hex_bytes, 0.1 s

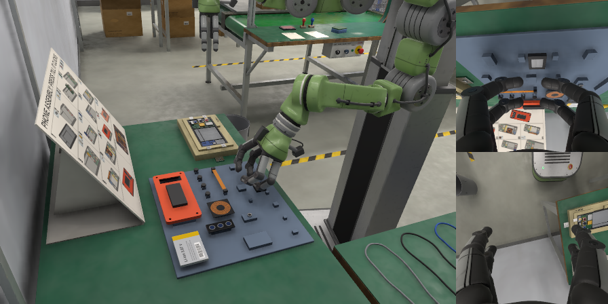R -51 324 1181, 0 100 0, 12 0 -99, 126, tips 18 -74 147, 18 74 147, -18 74 147, -18 -74 147. L 64 506 664, -52 84 -16, 27 -2 -96, 25, tips 18 21 131, 18 -21 131, -18 -21 131, -18 21 131. Camera 537, 2 54 84, 100 -5 0

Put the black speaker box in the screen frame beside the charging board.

80080080080080080000080080080080080080080080080080080080080E7FA7EF8768478C2CA3800800800800800800800800800800800800
